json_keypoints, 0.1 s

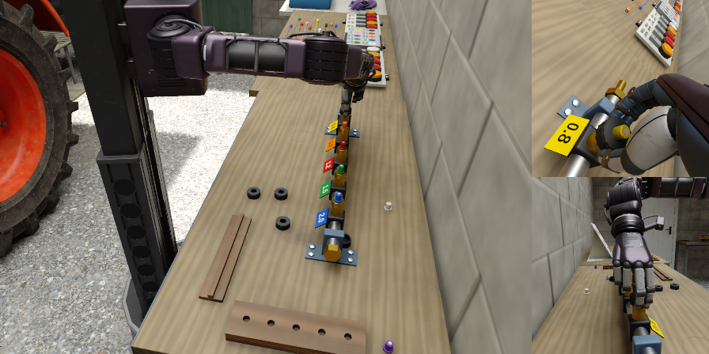R 519 40 952, -1 0 -100, 28 96 0, 30, tips 12 17 105, 20 60 105, 5 60 106, -8 33 55, -18 33 50. Base. Camera 189 -998 1495, 7 80 -60, 100 -9 0
{"arm": {"points": [520.1, 40.2, 1072.4, 512.5, 16.3, 952.4, 526.3, 64.0, 952.3], "thumb": [11.8, 17.4, 104.9], "index": [20.4, 59.5, 105.4], "middle": [5.3, 59.7, 105.5], "ring": [-7.9, 33.4, 54.8], "little": [-18.2, 33.0, 49.5]}, "base": [0.0, 0.0, 0.000]}

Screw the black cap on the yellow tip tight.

{"arm": {"points": [519.2, 40.0, 1072.7, 510.5, 25.1, 952.8, 527.2, 53.6, 952.6], "thumb": [13.5, 29.6, 102.3], "index": [19.4, 54.5, 104.5], "middle": [5.3, 53.2, 103.6], "ring": [-7.9, 33.4, 52.8], "little": [-17.2, 33.0, 47.5]}, "base": [-0.1, 0.1, 0.000]}
